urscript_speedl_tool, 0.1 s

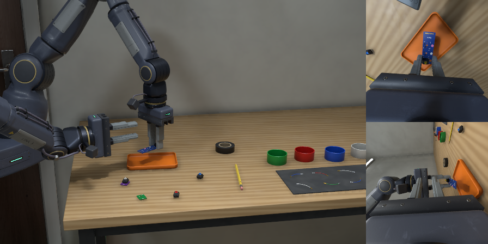R -145 479 1320, 90 0 44, 0 100 0, 24. L -87 552 1404, -1 100 0, -67 -1 74, 24. Camera 1413, 0 33 95, 100 1 0

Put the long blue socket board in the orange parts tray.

speedl(in_tool([0.000, 0.000, 0.000, 0.00, 0.00, 0.00]), a=5) # right
rq_move(199) # right
speedl(in_tool([0.010, 0.000, 0.105, -0.01, -0.03, 0.15]), a=5) # left
rq_move(254) # left
